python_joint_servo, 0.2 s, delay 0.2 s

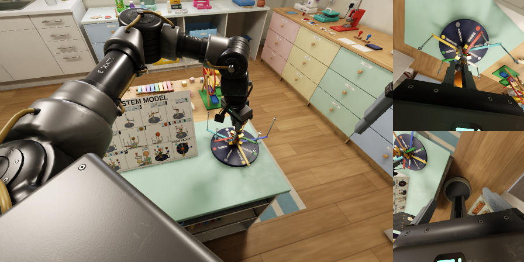R joints 156 10 -133 109 -42 52 -173, 441 -120 471, 0 0 -100, 0 -100 0, 110. L joints 99 30 -104 100 -69 -5 138, 582 195 199, 23 -9 -97, 37 93 0, 16. Torso joints 748. Base. Head 36 48. Camera 114 46 682, 54 39 -74, 59 -81 0
right.servo_j([2.717, 0.168, -2.324, 1.905, -0.727, 0.915, -3.013])
right.gripper.move(0.110)
left.servo_j([1.721, 0.530, -1.816, 1.749, -1.211, -0.091, 2.410])
left.gripper.move(0.016)
torso.move(0.748)
base.move(0.000, 0.000, 0.000)
head.move(0.629, 0.839)

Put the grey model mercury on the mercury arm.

left.servo_j([1.710, 0.520, -1.824, 1.758, -1.213, -0.120, 2.422])
left.gripper.move(0.008)
